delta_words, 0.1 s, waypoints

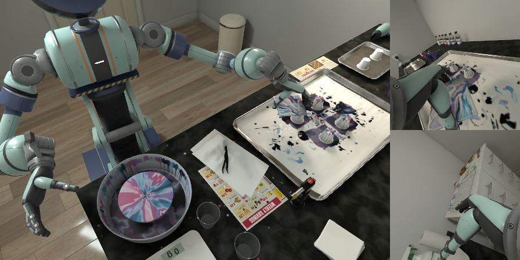R -338 617 273, 86 2 -51, -51 20 -84, 96, tips 15 -12 123, 21 106 124, 4 106 125, -13 107 122. L 372 726 732, 8 98 -17, -99 5 -14, 96, tips -5 12 119, 21 -122 114, 4 -108 125, -13 -109 121. Camera 846, 0 76 65, 100 0 0

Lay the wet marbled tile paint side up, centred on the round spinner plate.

R right 0 ccw 1 L left 83 up 17 near 50 cw 11t500495501i500499499m500504501r500504501
